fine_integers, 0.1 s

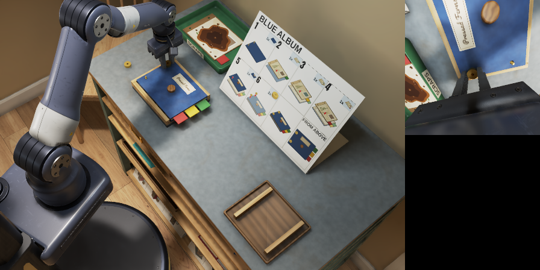R 596 -7 65, 1 0 -100, -95 32 0, 24. Base. Camera -197 -645 1196, 45 29 -84, 52 -85 -1
59587,-659,6509,-18236,25499,-1,2371,0,0,0

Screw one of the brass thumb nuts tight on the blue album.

59601,-649,6543,-11422,29212,-31,1285,-7,4,-3
